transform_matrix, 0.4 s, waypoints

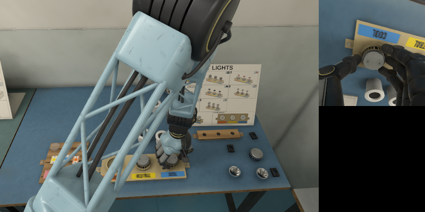R 469 -308 43, 1 3 -100, -18 98 3, 53, tips 0 -35 176, 30 28 177, 0 41 179, -30 28 177. Base. Camera -16 -194 873, 69 -7 -72, -8 -100 2
matrix: -0.984 -0.179 0.008 0.469 -0.178 0.984 0.028 -0.308 -0.013 0.026 -1.000 0.043; gripper: 0.053; thumb: 0.000 -0.035 0.176; index: 0.030 0.028 0.177; middle: 0.000 0.041 0.179; ring: -0.030 0.028 0.177
base: 0.000 0.000 0.000

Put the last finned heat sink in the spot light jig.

matrix: -0.984 -0.178 0.008 0.469 -0.178 0.984 0.028 -0.308 -0.013 0.026 -1.000 0.043; gripper: 0.071; thumb: 0.000 -0.045 0.176; index: 0.030 0.043 0.178; middle: 0.000 0.047 0.178; ring: -0.030 0.043 0.178
